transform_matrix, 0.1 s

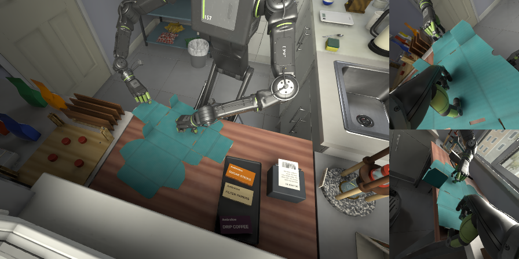R 418 -233 26, 8 22 -97, 25 94 23, 31, tips 14 14 108, 16 78 108, 6 44 74, -10 40 66, -22 39 60. L 441 42 -1, 2 -1 -100, -9 100 -1, 30, tips 15 -16 107, 16 -77 107, 6 -44 74, -10 -40 66, -21 -39 60. Base. Camera 851 352 770, -47 -30 -83, -53 85 -1
right matrix: -0.964 0.254 0.077 0.418 0.265 0.939 0.218 -0.233 -0.017 0.231 -0.973 0.026; gripper: 0.031; thumb: 0.014 0.014 0.108; index: 0.016 0.078 0.108; middle: 0.006 0.044 0.074; ring: -0.010 0.040 0.066; little: -0.022 0.039 0.060
left matrix: -0.995 -0.094 0.018 0.441 -0.094 0.996 -0.009 0.042 -0.017 -0.010 -1.000 -0.001; gripper: 0.030; thumb: 0.015 -0.016 0.107; index: 0.016 -0.077 0.107; middle: 0.006 -0.044 0.074; ring: -0.010 -0.040 0.066; little: -0.021 -0.039 0.060
base: 0.000 0.000 0.000

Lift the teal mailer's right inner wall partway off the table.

right matrix: -0.964 0.256 0.070 0.417 0.266 0.936 0.230 -0.225 -0.006 0.240 -0.971 0.027; gripper: 0.016; thumb: 0.018 0.019 0.106; middle: 0.006 0.043 0.075; ring: -0.010 0.040 0.067; little: -0.021 0.040 0.059
left matrix: -0.996 -0.086 0.009 0.439 -0.087 0.996 -0.024 0.042 -0.007 -0.025 -1.000 -0.014; gripper: 0.031; thumb: 0.013 -0.015 0.109; index: 0.016 -0.077 0.108; middle: 0.005 -0.044 0.074; ring: -0.010 -0.041 0.067
